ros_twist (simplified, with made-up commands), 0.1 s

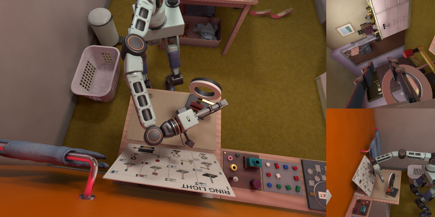R 644 152 1048, -25 96 -11, -9 -14 -99, 43. Base. Camera 831 -93 1648, -35 5 -94, 20 98 -2

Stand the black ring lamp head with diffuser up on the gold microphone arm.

twist: {linear: {x: 0.006, y: 0.001, z: -0.003}, angular: {x: 0.00, y: 0.02, z: -0.04}}
gripper: {position: 0.043}
cmd_vel: {linear: {x: 0.000, y: 0.000}, angular: {z: 0.00}}
